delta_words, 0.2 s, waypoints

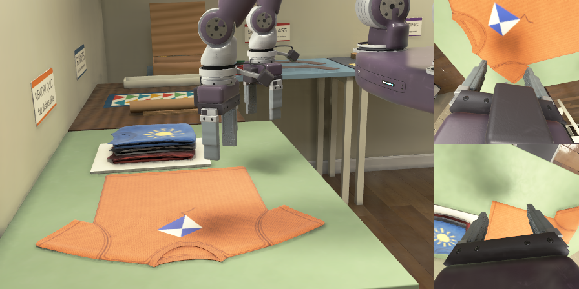R 106 294 1316, 1 100 0, 57 -1 -82, 83. L -1 286 989, 1 100 0, 37 -1 93, 83. Base. Camera 456, -1 27 96, 100 3 0

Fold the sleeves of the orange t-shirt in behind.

R left 15 down 11 away 2 ccw 7 close 3 L right 4 down 12 near 10 cw 8 close 3 B500500500
